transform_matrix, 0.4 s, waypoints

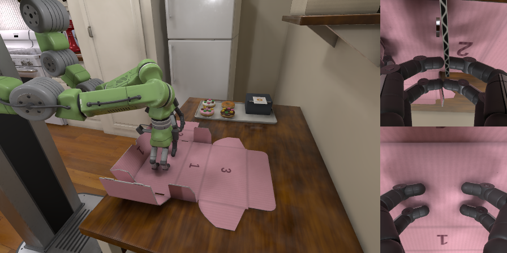R 570 1 1, -1 1 -100, 0 100 1, 47, tips 18 -31 131, 18 31 131, -18 32 130, -18 -30 130. L 580 149 42, 37 0 -93, 0 100 0, 1, tips 19 9 130, 18 -7 129, -18 -7 130, -18 7 130. Base. Camera 779 -501 444, -20 85 -49, 98 21 -3
right matrix: -1.000 0.005 -0.006 0.570 0.004 1.000 0.007 0.001 0.006 0.007 -1.000 0.001; gripper: 0.047; thumb: 0.018 -0.031 0.131; index: 0.018 0.031 0.131; middle: -0.018 0.032 0.130; ring: -0.018 -0.030 0.130
left matrix: -0.928 -0.004 0.372 0.580 -0.004 1.000 0.001 0.149 -0.372 0.000 -0.928 0.042; gripper: 0.001; thumb: 0.019 0.009 0.130; index: 0.018 -0.007 0.129; middle: -0.018 -0.007 0.130; ring: -0.018 0.007 0.130
base: 0.000 0.000 0.000

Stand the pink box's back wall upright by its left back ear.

right matrix: -0.999 -0.001 -0.037 0.564 -0.001 1.000 0.003 -0.003 0.037 0.003 -0.999 -0.016; gripper: 0.048; thumb: 0.018 -0.032 0.132; index: 0.018 0.032 0.132; middle: -0.018 0.038 0.134; ring: -0.018 -0.042 0.135
left matrix: -0.977 0.031 0.213 0.650 0.031 1.000 -0.006 0.150 -0.213 0.000 -0.977 0.065; gripper: 0.027; thumb: 0.019 0.023 0.131; index: 0.018 -0.022 0.131; middle: -0.018 -0.022 0.131; ring: -0.018 0.022 0.131
